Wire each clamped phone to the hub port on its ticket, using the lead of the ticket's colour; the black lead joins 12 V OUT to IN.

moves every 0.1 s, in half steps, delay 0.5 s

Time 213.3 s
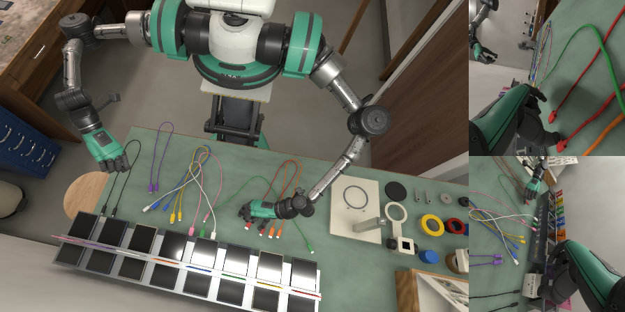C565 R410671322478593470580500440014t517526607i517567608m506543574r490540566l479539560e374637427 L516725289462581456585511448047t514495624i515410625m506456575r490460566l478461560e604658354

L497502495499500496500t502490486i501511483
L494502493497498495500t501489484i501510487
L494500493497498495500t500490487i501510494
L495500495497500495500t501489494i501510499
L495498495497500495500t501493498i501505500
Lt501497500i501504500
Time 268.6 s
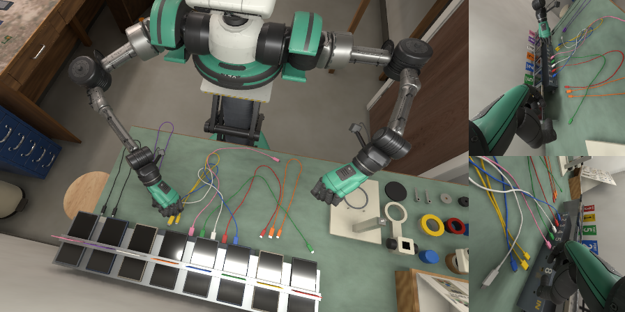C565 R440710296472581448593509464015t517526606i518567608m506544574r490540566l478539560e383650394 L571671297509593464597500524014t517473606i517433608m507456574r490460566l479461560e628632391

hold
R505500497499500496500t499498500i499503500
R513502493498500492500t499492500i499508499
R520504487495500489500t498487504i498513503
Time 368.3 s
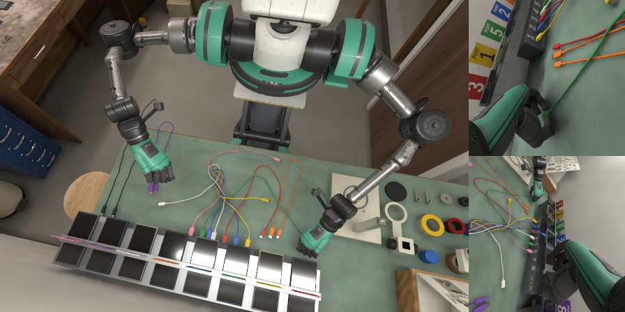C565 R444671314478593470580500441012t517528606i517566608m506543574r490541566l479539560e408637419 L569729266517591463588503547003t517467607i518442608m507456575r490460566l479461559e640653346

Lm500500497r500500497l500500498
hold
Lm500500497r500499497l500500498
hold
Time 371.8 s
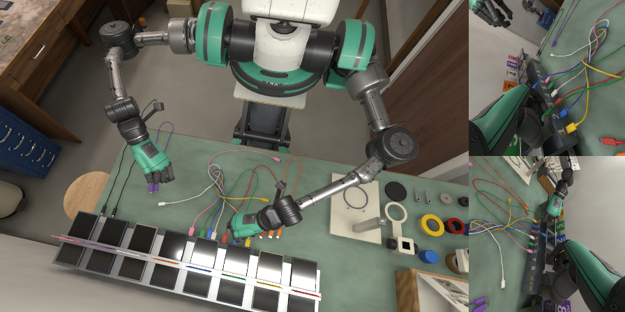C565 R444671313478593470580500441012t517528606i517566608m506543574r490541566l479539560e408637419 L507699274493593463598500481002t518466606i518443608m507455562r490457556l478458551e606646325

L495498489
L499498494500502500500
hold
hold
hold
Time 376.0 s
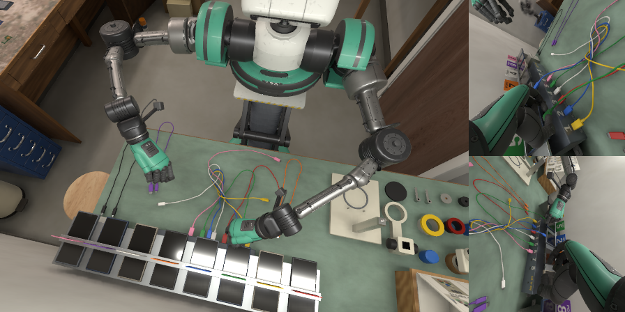C565 R444671314478593470580500440012t517528606i517566608m506543574r490541566l479539560e408637419 L506698270493593464597498477002t519466607i519443607m507455562r490457556l478458551e601646324

L502502489
hold
L500502490500500500500
hold
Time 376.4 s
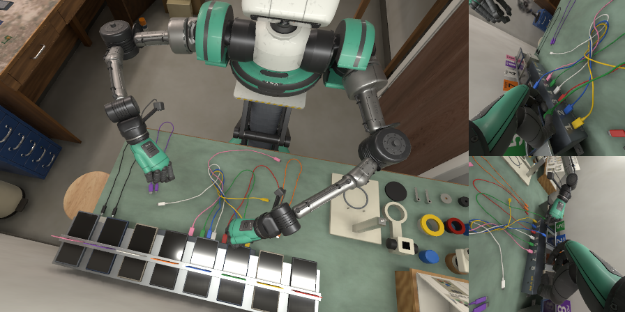C565 R444671314478593470580500441012t517528606i517566608m506543574r490541566l479539560e408637418 L506698269495592462597496477002t520466607i519444607m507455562r490457556l478458551e601646324

Lt502484490i503514491
hold
Lt502483489i503515490
Lt502482488i503516489
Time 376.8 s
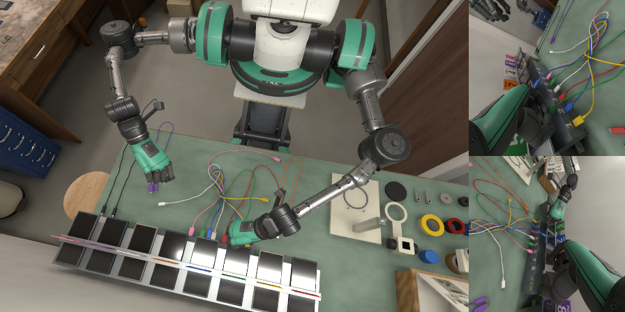C565 R444671314478593470580500441012t517528606i517566608m506543574r490541566l479539560e408637418 L506698268495592461597495477000t518460604i520450605m507455562r490457556l478458551e600646324

hold
Lt502483489i503515490m500500501
Lt501492494i501506495m500500504r500502502l500501501
Lt500505499i499491500m500501506r500504505l501502505
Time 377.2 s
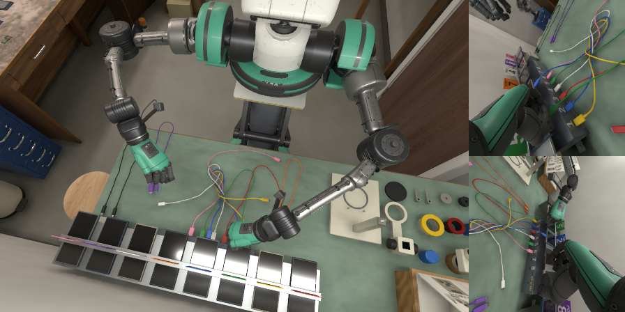C565 R444671313478593470580500441012t517528606i517566608m506543574r490541566l479539560e408638418 L506698267495592462597495477000t518459605i520450606m507455562r490457556l478458551e600646324

Lt499514501i498483502m499502508r500502508
Lt499515502i497483503m499501508r500501507l501501506
Lt499510502i498490502
Li499497500m500499503r500500502l500501502
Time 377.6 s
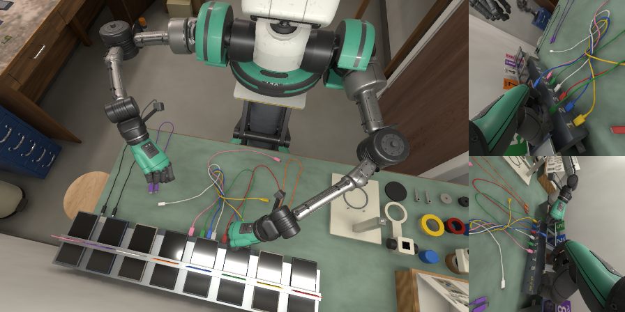C565 R444671313478593470580500441012t517528606i517566608m506543574r490541566l479539560e408637419 L506698267495592462597495477000t518459605i520450606m507455563r490457556l478458551e600646324

Lr500500501l500500502
Lt500499500i500501500r500500501l500500501
Li500501500
hold
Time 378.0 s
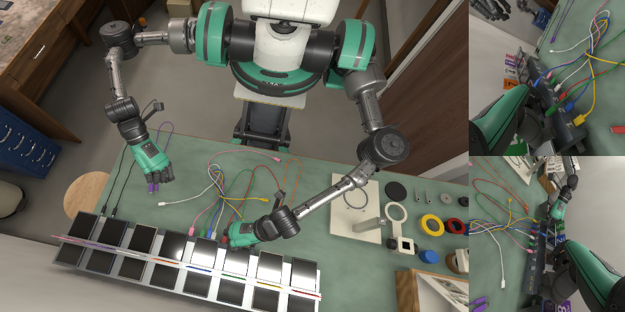C565 R444671313478593470580500441012t517528606i517566608m506543574r490541566l479539560e408637419 L506698267495592462597495477009t518470606i518436608m506457571r490460564l479460557e600646324

Lt500499500i500501500
hold
hold
hold
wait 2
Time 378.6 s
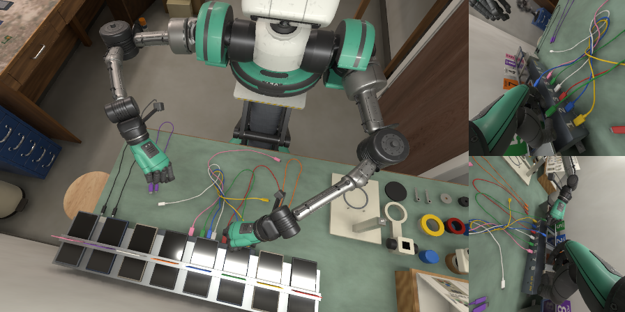C565 R444671313478593470580500441012t517528606i517566608m506543574r490541566l479539560e408637419 L506698267495592462597495477013t517473607i517433608m506456574r490460566l479461559e600646324

L500500502498500502500
L501502504495498503500
L501504506491496506500
L503506505489494506500
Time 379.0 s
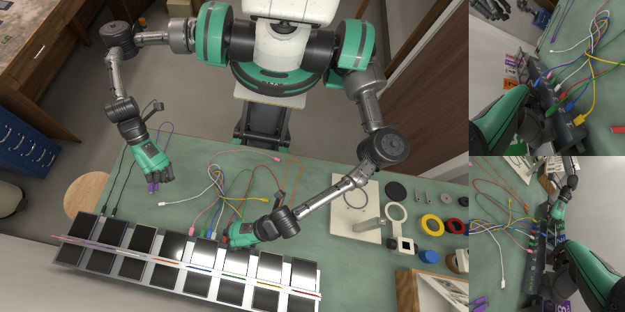C565 R444671313478593470580500441012t517528606i517566608m506543574r490541566l479539560e408637419 L506698267495592462597495477012t517472607i517434608m506456574r490460566l479461559e600646324

L504508507489494506500
L502508510488496509500
L502506508488496509500
L502504508490496508500
L502504508493496506500
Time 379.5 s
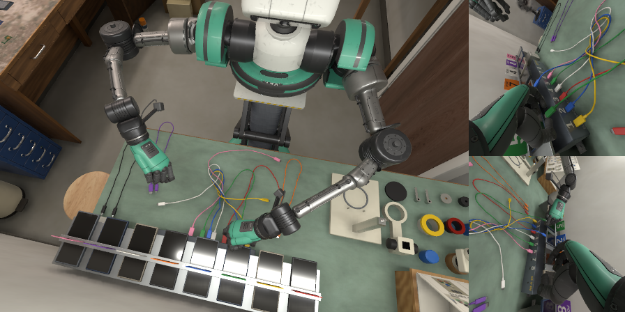C565 R444671313478593470580500441012t517528606i517566608m506543574r490541566l479539560e408637419 L506699268494591458598497478012t517472607i517434608m506456574r490460566l479461559e602646324

L501504504497498503500
hold
hold
hold
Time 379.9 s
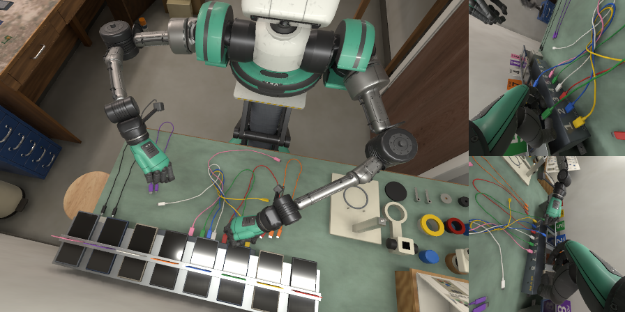C565 R444671313478593470580500441012t517528606i517566608m506543574r490541566l479539560e408638419 L506700269490586450598501482012t517472607i517434608m506456574r490460566l479461559e607647326

hold
hold
hold
hold
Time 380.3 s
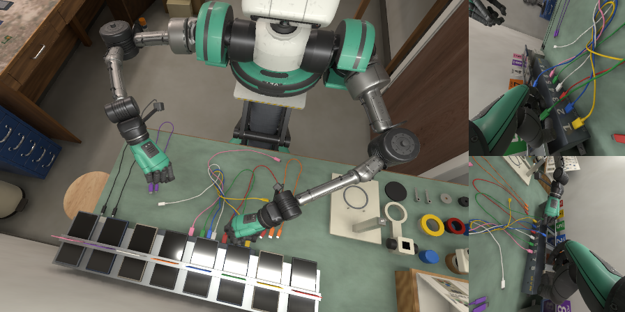C565 R444671313478593470580500441012t517528606i517566608m506543574r490541566l479539560e408637419 L506701270489584447599503484012t517472607i517434608m506456574r490460566l479461559e609648326

Lt500496500i500505500
hold
Lt500496500i500505500
Li501506500
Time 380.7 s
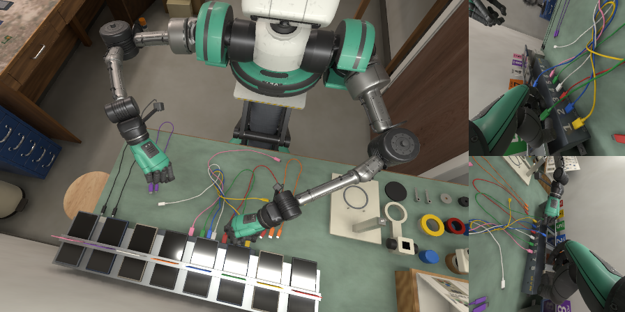C565 R444671313478593470580500441012t517528606i517566608m506543574r490541566l479539560e408637419 L506701270489584447599503484012t517472607i517434608m506456574r490460566l479461559e609648326

Lt500498500i501506500
Lt500498500i501506500
Lt500497500i500500499
Lt501498498i501504497r500500499
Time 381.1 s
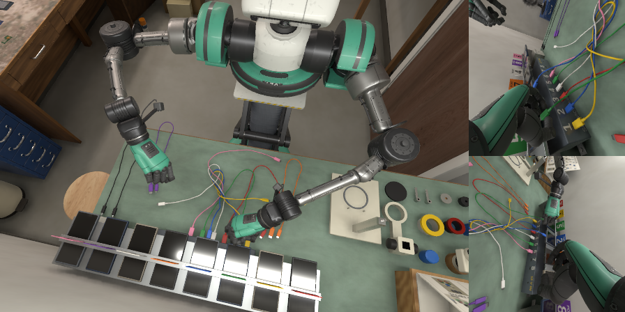C565 R444671313478593470580500441012t517528606i517566608m506543574r490541566l479539560e408637419 L506701270489584447599503483008t517470607i518437608m506456574r490460566l479461559e609648326

Lt501494496i501508495m500500497r500500497l500500498
Lt501490494i502513493l501500497
Li502511494m500500497r500500497
Lt501489495i502513493m500500497r500500497l501499497
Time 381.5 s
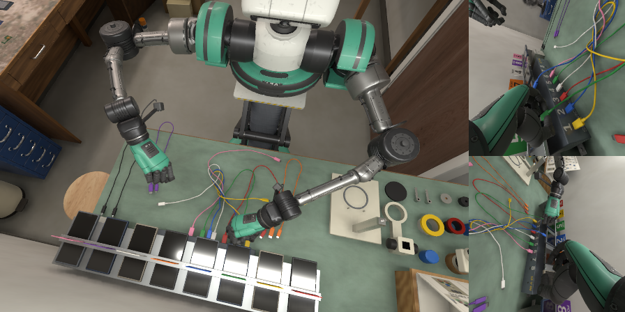C565 R444671313478593470580500441012t517528606i517566608m506543574r490541566l479539560e408637419 L506701270489584447599503483003t517467607i519443609m506456574r490460566l479461559e609648326

Lm500500497r500500497
Lm500500497r500500497l500500498
Li496510493m500500497r500500497l500500498
hold
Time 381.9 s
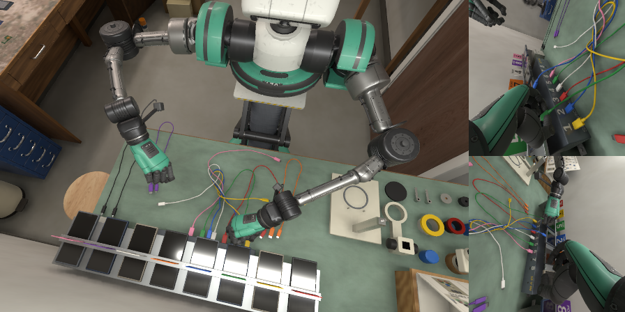C565 R444671313478593470580500441012t517528606i517566608m506543574r490541566l479539560e408638419 L506701270489584447599503483002t517466606i518443608m506456572r490460563l479461557e609648326

L497500505498500500500t502488494m500500497r500499498l500499498
L498498502
Lt503489494m500500497r500499498l500499498
hold
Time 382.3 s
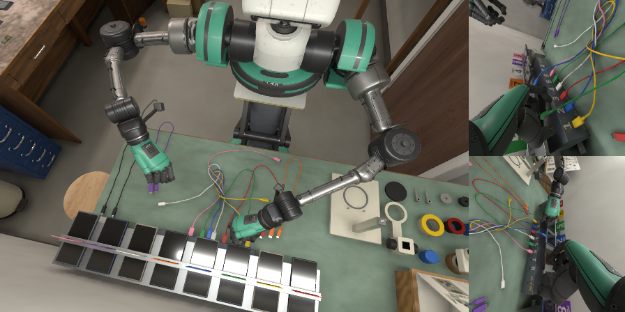C565 R444671313478593470580500441012t517528606i517566608m506543574r490541566l479539560e408637418 L507701269489584447599503484000t517467607i526446608m506456568r490460560l479460555e609648326

L498496500502500500500
Lt503489494m500499499r499498499l500499499
L500496500504498499500
L500494500508496498500
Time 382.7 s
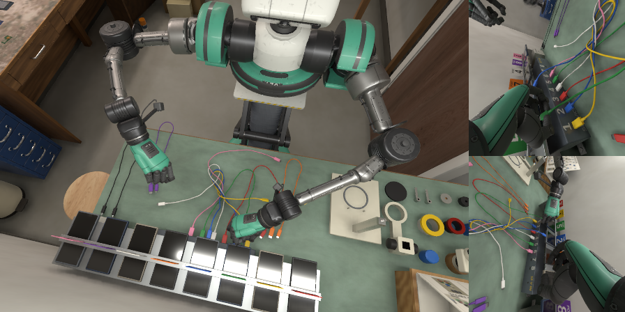C565 R444671313478593470580500441012t517528606i517566608m506543574r490541566l479539560e408638419 L506701270489584446599503484000t517466606i522445608m506456565r490459558l479459552e609648326

L498492500510496498500
L500492498512494497500
L500492498512494497500
L500492498510496498500
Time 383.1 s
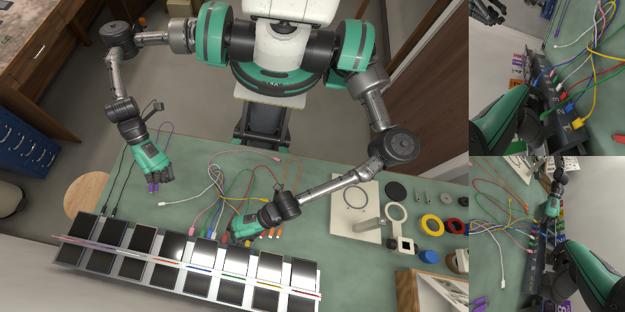C565 R444671313478593470580500441012t517528606i517566608m506543574r490541566l479539560e408637419 L506701270489584447599503484001t518466606i522444608m506456563r490458556l478458551e609648326

L500492498508496498500
L500492498506496499500
L500494498504498499500t503489494i498512492
hold
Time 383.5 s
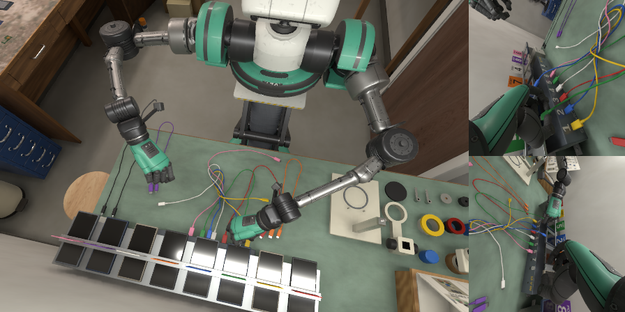C565 R444671313478593470580500440012t517528606i517566608m506543574r490541566l479539560e408638419 L506700270492589454599503488001t518466606i522444608m506455563r490457556l478458551e607648326

L500496498
hold
hold
Lt503487493i498514490
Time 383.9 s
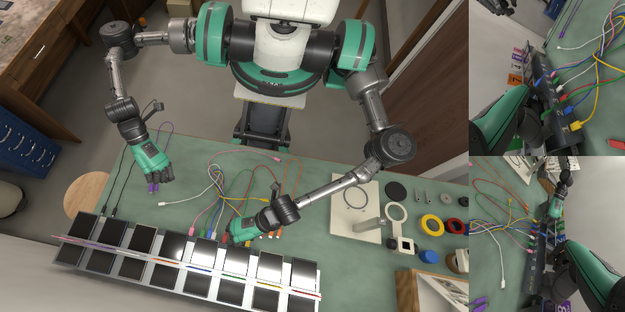C565 R444671313478593470580500441012t517528606i517566608m506543574r490541566l479539560e408637419 L506700270494591460600502491001t518466606i523444608m506455563r490457556l478458551e605647325

L500498500502502500500t504481489i499519486l500500501
L502496498t504481488
L503496493502502500500t504479488i504520486
Ll501500500
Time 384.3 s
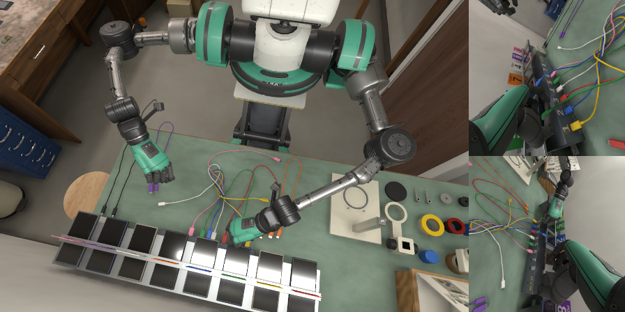C565 R444671313478593470580500441012t517528606i517566608m506543574r490541566l479539560e408637419 L506699270494591460600502491001t519466606i524445608m506455563r490457556l478458551e605647325

L504496491502500500500
L504496489
L503496487
hold
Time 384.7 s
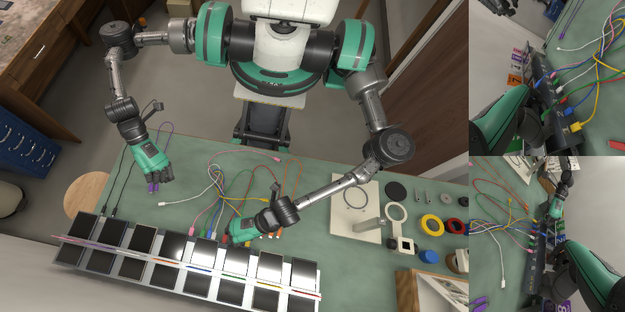C565 R444671313478593470580500440012t517528606i517566608m506543574r490541566l479539560e408638419 L506699270494592461599502490001t519465606i519444609m506455563r490457556l478458551e605647325

hold
hold
hold
L502498489495504497500
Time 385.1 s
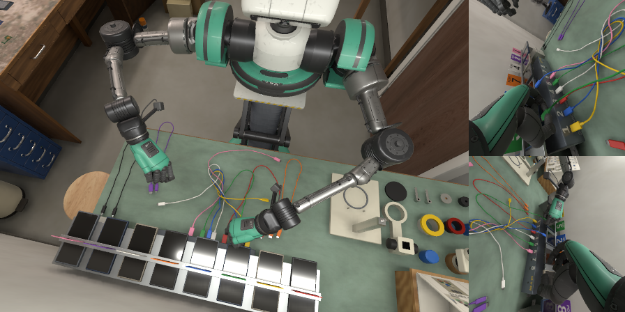C565 R444671314478593470580500440012t517528606i517566608m506543574r490541566l479539560e408637419 L506699270494593463599502489001t520465606i518444609m506455563r490457556l478458551e604647325

L500498490494510493500
L501498487494512491500t501480489i505521485
L501498487494512493500e489488496
L503498487495508495500
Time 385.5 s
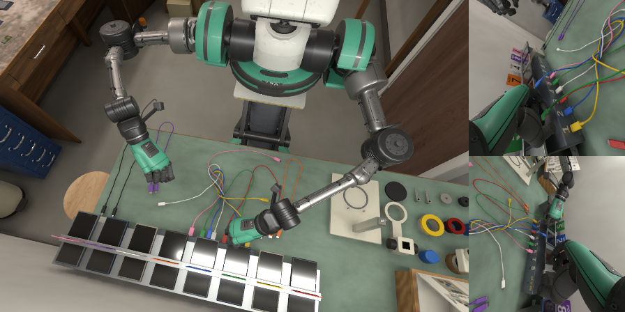C565 R444671314478593470580500441012t517528606i517566608m506543574r490541566l479539560e408637419 L506699270494593463599502489001t521465606i518444609m506455563r490457556l478458551e604647325

L503496487495504497500
hold
L501496485
hold
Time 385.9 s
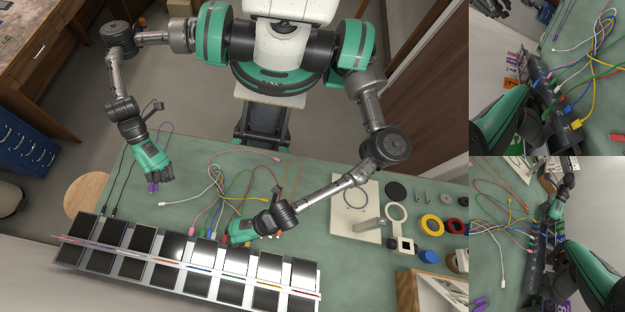C565 R444671314478593470580500441012t517528606i517566608m506543574r490541566l479539560e408637418 L506700270496592460598496481001t522465606i518444609m506455563r490457556l478458551e602647324

hold
hold
L501496487501504496500
L499496486502508491500t499480489i505521484
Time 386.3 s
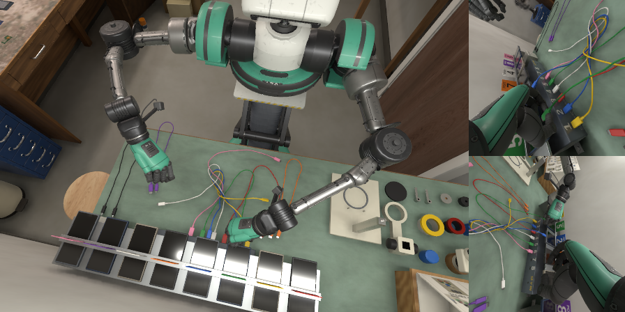C565 R444671314478593470580500441012t517528606i517566608m506543574r490541566l479539560e408637419 L506700269497591458597494478001t522465606i518444609m506455563r490457556l478458551e601645324

L498496484502508489500
L500496484502508491500
L500496484501506494500
L500498482
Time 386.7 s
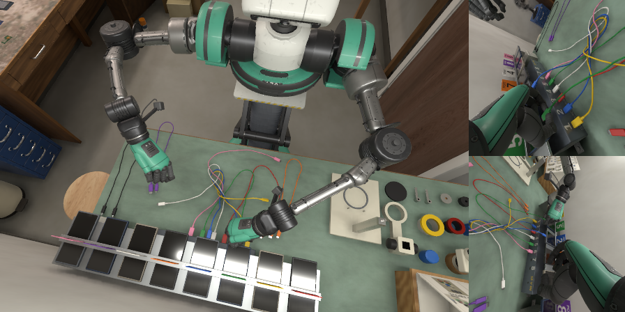C565 R444671314478593470580500441012t517528606i517566608m506543574r490541566l479539560e408637419 L506700269497591459597493478001t522465606i518444609m506455563r490457556l478458551e601645324

Lt497481489
L501498485500500500500
L501498485
hold
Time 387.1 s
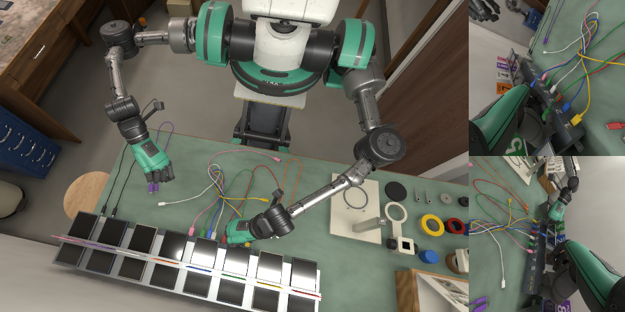C565 R444671314478593470580500441012t517528606i517566608m506543574r490541566l479539560e408637419 L506699269501592461595487471000t523465606i519444609m506455563r490457556l478458551e597645323

hold
L500498490t498490495i503512493
L501498494t501500500i500501500
L500498498t500501500i500499500
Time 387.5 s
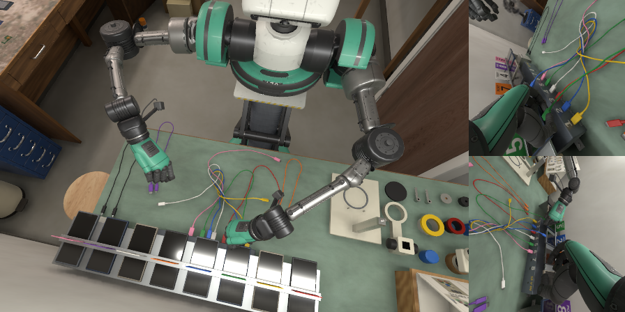C565 R444671314478593470580500441012t517528606i517566608m506543574r490541566l479539560e408637419 L506699268501592461594486470001t522465606i519444609m506455563r490457556l478458551e595644323

L500498500t500502500i500499500
L501498504t499502500i500498499
L504496507t499503499i500498499
L505488511t497509500i499489499m500501504r500500503l501502502
L507478515t496507500i499490499m500501506r500501504l500501503
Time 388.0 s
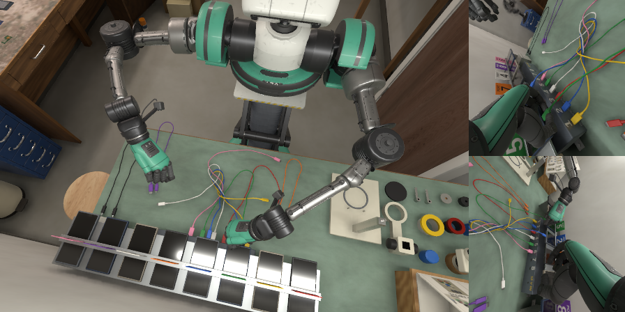C565 R444671314478593470580500441012t517528606i517566608m506543574r490541566l479539560e408637419 L506699268501592461594486470001t522466606i518444609m506455563r490457556l478458551e596644323

L514470526500500502500t496503500i499493499m500500506r501503505l501502505
L521466538499500504500i500499500m500500506r500502505l500501503
L532464552496502509500m500500506r500500504
L545466564493502514500t499499500r500499503l500500502e589488521
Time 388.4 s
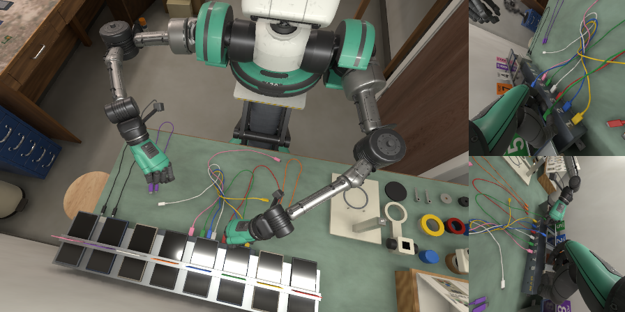C565 R444671313478593470580500441012t517528606i517566608m506543574r490541566l479539560e408637418 L506698269501592461595486471006t523469606i518441609m506455563r490457556l478458551e597644323

L560472575492502518500r500500502e606492536
L569478579492504520500r500500502e614500551
L578484577493504522500l500500502e617504566
L588492566491504523500r500500501
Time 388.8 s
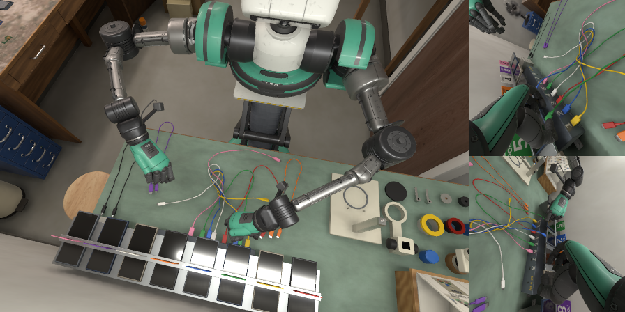C565 R444671313478593470580500441012t517528606i517566608m506543574r490541566l479539560e408638419 L508693274500592460595487471016t518475606i517432608m506456569r490460562l479460556e603642324

L599502540492504520500
L603512510496504517500l501501501
L590524472
L571530439498500502500
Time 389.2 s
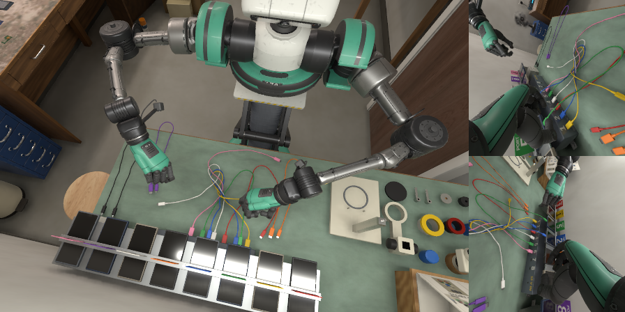C565 R444671313478593470580500441012t517528606i517566608m506543574r490541566l479539560e408637419 L517687287489589455595496470014t517474606i517432608m506456574r490459565l478460557e625640332

L550530428500500500500
L534526431
L524522441
L518516453
